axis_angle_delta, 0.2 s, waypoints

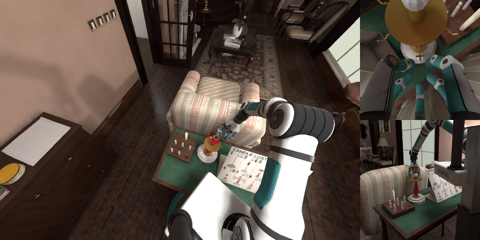R 473 278 935, -49 11 -86, 81 43 -41, 40, tips 0 -30 147, 29 -10 147, 13 18 147, -18 25 146, -21 -7 146. Base. Camera -4 237 1705, 40 38 -83, 69 -73 0

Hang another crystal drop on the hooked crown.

position: 2.0 0.0 3.2; rotation: -0.09 -0.07 -0.99 13.2; gripper: 4.0; thumb: 0.0 0.0 0.0; index: 0.0 0.0 0.0; middle: 0.1 0.0 0.0; ring: 0.0 -0.1 0.0; little: -0.1 0.0 0.0
base: 0.0 0.0 0.0
